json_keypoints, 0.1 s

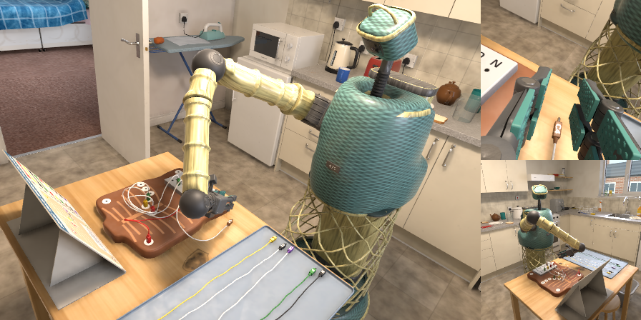R 592 -147 113, -81 -31 -49, -36 93 0, 32. Base. Camera 1241 535 846, -61 -60 -51, -75 65 12
{"arm": {"points": [689.2, -110.1, 172.2, 601.0, -171.8, 113.0, 582.3, -122.8, 113.0]}, "base": [0.0, 0.0, 0.000]}

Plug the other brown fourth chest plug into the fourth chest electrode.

{"arm": {"points": [695.8, -90.3, 136.8, 602.3, -156.9, 93.1, 582.5, -108.4, 93.0]}}
